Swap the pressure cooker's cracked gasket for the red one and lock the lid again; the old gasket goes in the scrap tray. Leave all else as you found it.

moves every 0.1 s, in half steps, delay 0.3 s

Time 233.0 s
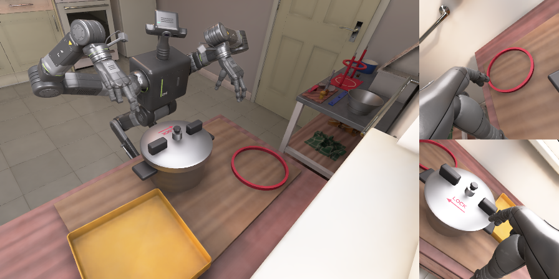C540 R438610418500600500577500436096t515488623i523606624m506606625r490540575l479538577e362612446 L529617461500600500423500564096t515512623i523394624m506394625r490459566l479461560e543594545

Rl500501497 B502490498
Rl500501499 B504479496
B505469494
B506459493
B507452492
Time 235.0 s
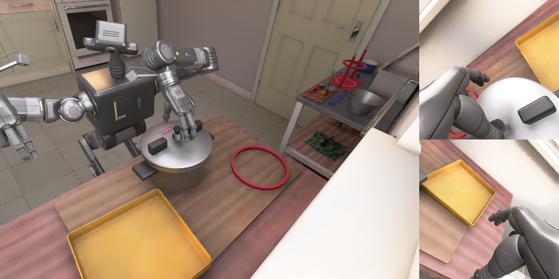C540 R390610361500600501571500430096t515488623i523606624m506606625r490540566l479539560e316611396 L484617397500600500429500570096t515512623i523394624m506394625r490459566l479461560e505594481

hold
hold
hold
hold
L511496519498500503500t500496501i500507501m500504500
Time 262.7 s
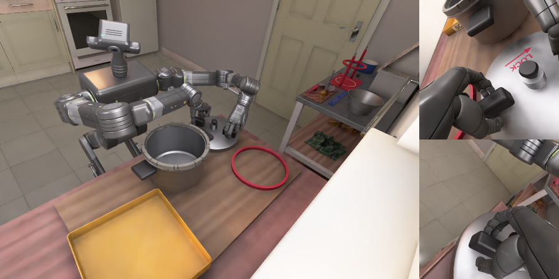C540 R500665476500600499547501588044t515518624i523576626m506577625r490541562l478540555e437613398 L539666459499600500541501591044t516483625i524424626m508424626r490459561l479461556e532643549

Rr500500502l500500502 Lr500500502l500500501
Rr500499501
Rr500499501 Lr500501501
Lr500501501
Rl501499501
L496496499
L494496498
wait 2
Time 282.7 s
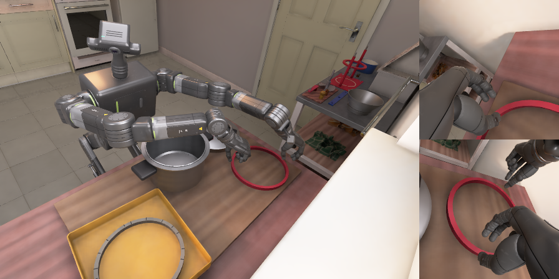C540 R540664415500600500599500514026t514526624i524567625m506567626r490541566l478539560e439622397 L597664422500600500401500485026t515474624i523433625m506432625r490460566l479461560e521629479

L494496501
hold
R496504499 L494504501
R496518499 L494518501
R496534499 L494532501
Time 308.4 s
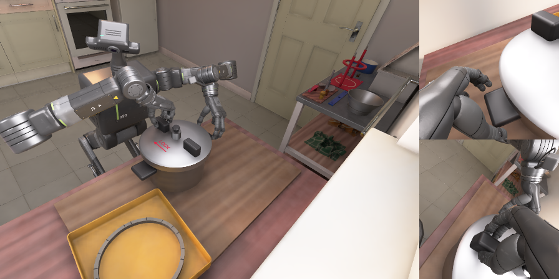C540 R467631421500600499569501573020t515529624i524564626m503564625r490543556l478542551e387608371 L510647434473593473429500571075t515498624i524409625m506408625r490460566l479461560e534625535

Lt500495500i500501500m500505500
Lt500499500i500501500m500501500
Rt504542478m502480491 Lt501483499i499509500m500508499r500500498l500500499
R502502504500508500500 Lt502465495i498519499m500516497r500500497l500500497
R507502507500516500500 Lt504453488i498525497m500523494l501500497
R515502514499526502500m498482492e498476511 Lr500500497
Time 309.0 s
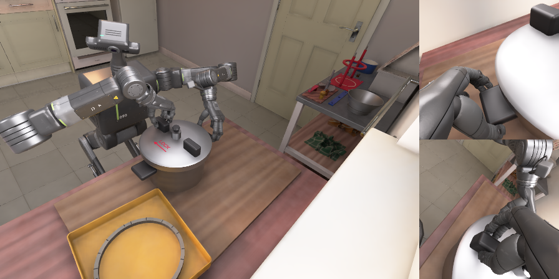C540 R467631421500600498569501573020t515529624i524564626m504564625r490543556l478542551e387607371 L509650433473592473429500570065t515494624i524413625m506413625r490460566l479461560e534627535

R520502518499534502500 Lt504453487i498526496m500523494r500500497l501499497
R525502521500540500500
R527502518498542499500 Lr500500497l500500498
R526502515498540499500 Lr500499497l500500498
R527502513500540500500
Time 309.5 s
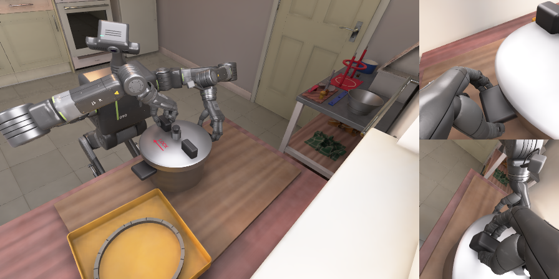C540 R470631423499600499581501559020t515528624i524563625m505564625r490543556l478542551e386604372 L509650433473592473429500570061t515491625i524415625m506415625r490460561l479460555e534627535

R529502510500540500500e513460528 Lr500499498l500499498
R529502507499542502500
R529502507497542501500 Lr500499498
R529502503500542500500
R531502501500540500500 Lr499499499l500499499
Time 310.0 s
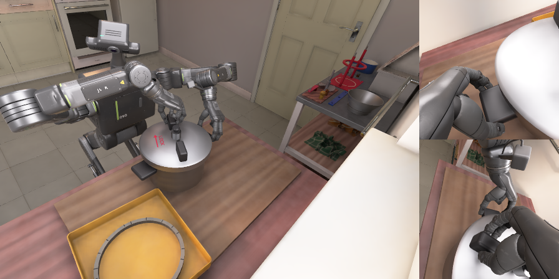C540 R477631427499600499596501529020t515528624i524563625m505564625r490543556l478542551e388596377 L509650433473592473429500570061t515491625i523415625m506415625r490459558l479460552e534627534

R530502498500540500500
R528502497498542499500e523462541
R528502494498542499500e525464543
R529502493499542502500e527468542
R528502490499540502500e531474540
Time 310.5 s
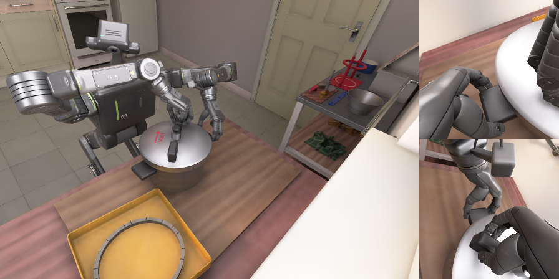C540 R484631427499600500600501495020t515528624i524563625m505564625r490543556l478542551e393587385 L509650433473592473429500570061t515491625i523415625m506415625r490458556l478458551e534627534

R527502489500540500500e531476540
R526502486500540500500e530480539
R527502484500542500500e532484538
R526502482500542500500e538496530
R526502479498542499500e542504520
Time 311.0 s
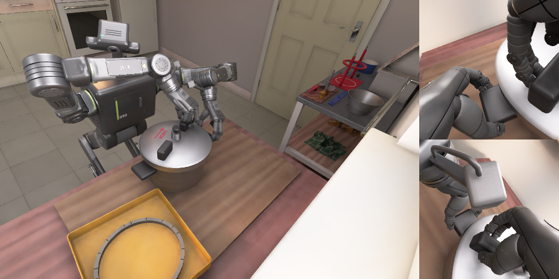C540 R491632426498600500593501463020t515528624i524563625m505564625r490543556l478542551e399580395 L509650433473592473429500570061t515491625i524415625m506415625r490458556l478458551e534627534

R525502476498542499500
R525502473499542502500
R521502471500540500500
R518502473500534500500i497481492m500484493
R514500475498526499500
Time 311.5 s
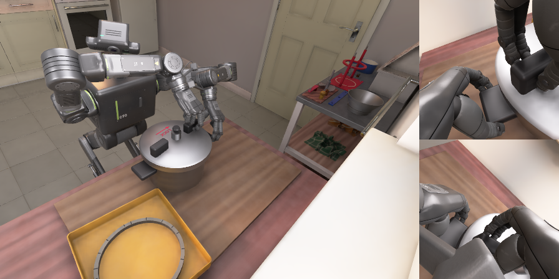C540 R497632423498600500575501434020t513526624i524561625m505562625r490543556l478542551e407578401 L509650433473592473429500570061t515491625i524414625m507414625r490458556l478458551e534627534

R509500479498516499500
Rt509547479m499482490 Lt504456487i498528496m499526494r500499499
hold
hold
hold
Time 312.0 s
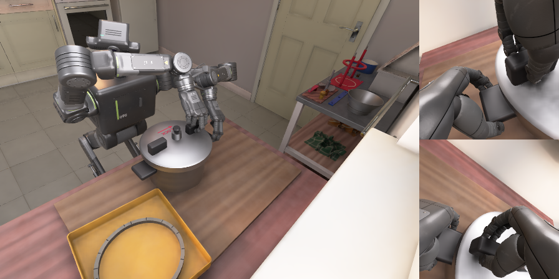C540 R500632420498600501560502420020t511523624i524557624m506560625r490543556l478542551e413578407 L510650433473592473429500570061t515489624i524413625m507413625r490458556l478458551e534627534

R503500481498508499500
R505500477497512498500
R506500476497514498500
R506500476497514498500
R506500476497512498500
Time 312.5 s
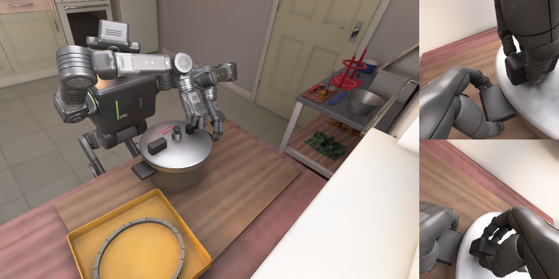C540 R500632420498600502558503419020t510522624i524555624m502559624r490543556l478542551e413578407 L510650433473592472429500570061t515489624i524413625m507412626r490457556l478458551e534627534

hold
hold
Lt505458488i498530495m498529493
hold
R501500484497496498500
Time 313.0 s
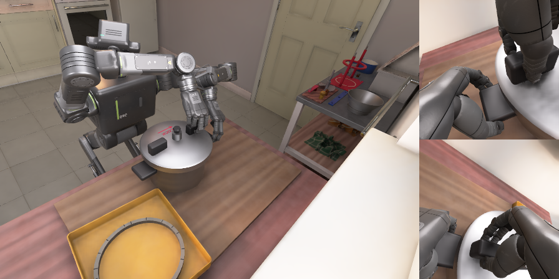C540 R501632419498600502553503415020t508520624i523553623m502558624r490543556l478542551e415578408 L510650433473592472429501570061t515488624i524412625m506412626r490457556l478458551e534627534

R497500491497486498500
R492500497497476498500
R489500502497472498500e478498483
R487502506498474499500t504527493i498493497m502492496e479498484 Lt502477497i499515499m500514498
R486502507498478499500t498498500i500497499m500499500 Lt500499500i500499500m500499500
R485502509498482499500t497496500i500497499m500499500 Lt500500499i500498500m500498500
R486502510498486499500t496495499i500496498m499499499 Lt500500499i500498500m500498500
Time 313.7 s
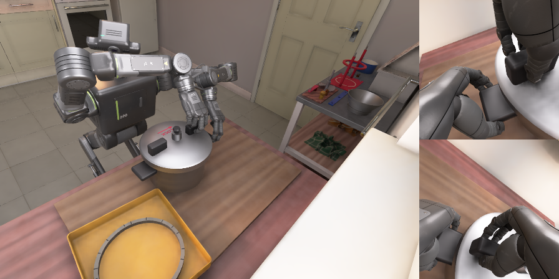C540 R500632420498600501564502423020t511523625i524556624m502559624r490543556l478542551e412578405 L510650433473592472429501571061t516489624i524413625m506413626r490457556l478458551e534627534

R486502510500490500500t498496499i499497498m499500499 Lt500501500i500498500m500498500
Rt499496500i499497498m499500499 Lt500501500i500497500m500497500
R490492508t502496500i499505499m501507499r500498504l500499503 L499488504t500509500i500492500m500492500r500501504l501502502
R493472507t504494500i500513500m503515499 L503476507t500513500i500489500m500488500r500501503l501503503
R493440507t505497500i499515500m503517499r500498507l501498506 L508454513t500510500i499492500m500492499r500502507l500502505
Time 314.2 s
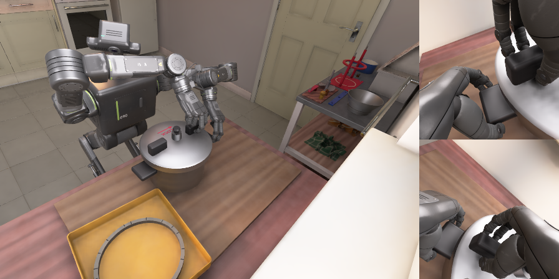C540 R499632421499600500573501432029t509519624i525563625m502563625r490543556l478542551e408578402 L509650433473592473429500570067t516492624i524410625m506410626r490457556l478458551e534627534

R491408511t503499500i498512500m504510500 L513434520t500504500i499499500m500498499r500501504l500501504e494474513
R481396518t502500500i499505500m502503501l500500503e497488515 L512418532t500499500i500503500m500503500e490468519
R470396531t501494500i500506500m501505501r500500502l500500502e494484520 L506412542i500504500m500504500r500500502l501500502e489468524
R466410533t501489501i500510501m500510501r500500502l500500502e489480524 L497410548t500506499i500495499m500495500r500501503
R471434529t501484500i500515500m500515500e493484522 L491420549t500509499i500492499m500492500r500500502l501500502
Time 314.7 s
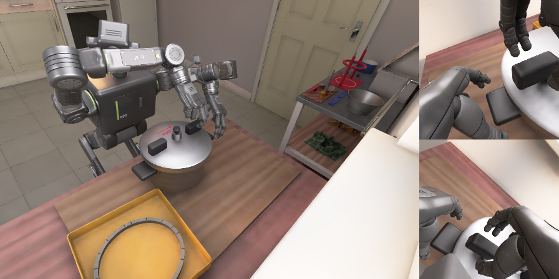C540 R497622422499600500574501433052t514514624i524579625m505581624r490541563l479539557e407577404 L511643435473592473429500570090t515504624i524399625m506399625r490459562l478461556e533624536

R480458520t500483500i500516500m501516500r500500502e500494512 L490432544r500500502
Rt500485498i500515499m501515500e505500503 L492450533
L493470517t500501500l500500501
Rm500505500 L496484507
hold
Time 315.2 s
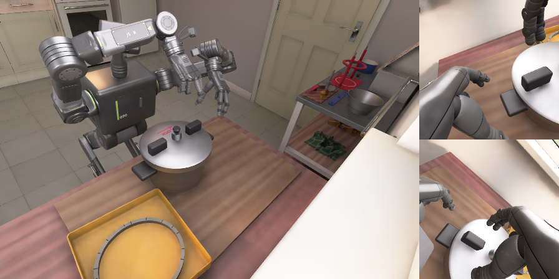C540 R491603429499600500574501433085t515497625i524597625m506596625r490541565l478539559e405573408 L511623446474592472429501570096t515511623i524394624m506394625r490460565l479461559e531618542

hold
hold
hold
hold
hold
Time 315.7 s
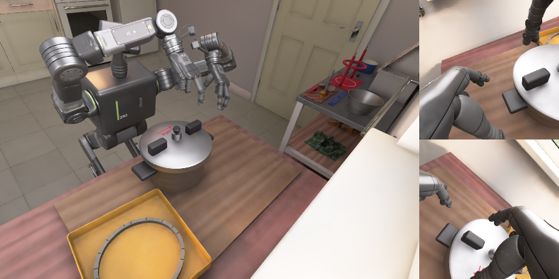C540 R491603429498600501574502433096t515488623i524606624m507606626r490541566l478539559e405573408 L511620449473592473429500570096t515512623i524394624m506394625r490460566l479461560e530617542

hold
hold
hold
hold
hold
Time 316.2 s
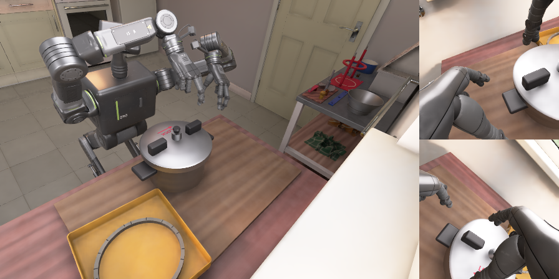C540 R491603429498600501574501433096t515488623i524606624m507606626r490541566l478539559e405573408 L511620449473592473429500570096t515512623i524394624m506394625r490460566l479461560e530617542

hold
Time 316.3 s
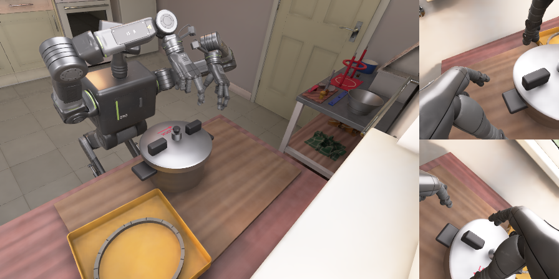C540 R491603429498600501574501433096t515488623i524606624m507606626r490541566l478539559e405573408 L511620449473592473429500570096t515512623i524394624m506394625r490460566l479461560e530617542

hold
hold
hold
hold
hold
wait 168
done
